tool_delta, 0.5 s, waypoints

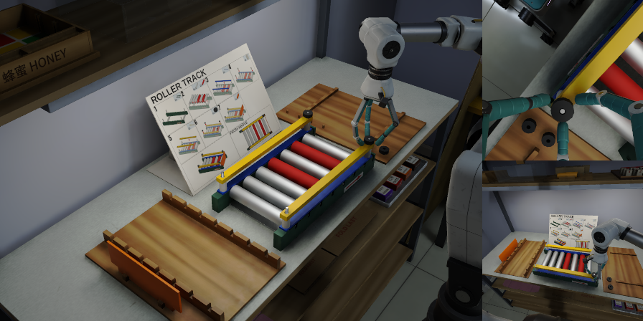R 351 879 1239, 0 100 0, -86 0 51, 37, tips 0 -25 199, 22 13 200, -21 13 199. Base. Camera 1815, -1 61 79, 100 1 0

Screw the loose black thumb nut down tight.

R500500500500500491498t500502500i497498500m502499500
